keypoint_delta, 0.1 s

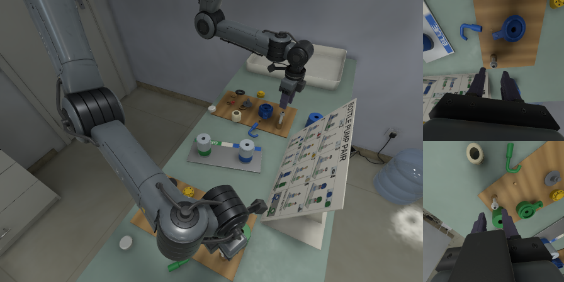R 7 566 150, 0 100 0, -61 0 79, 36. L 282 571 688, 0 100 0, 67 0 74, 36. Base. Camera 724, -3 76 65, 100 4 0

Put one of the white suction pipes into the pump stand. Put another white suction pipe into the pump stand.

R501511502500500499500500499 L500506500500500500500500500 B500500500
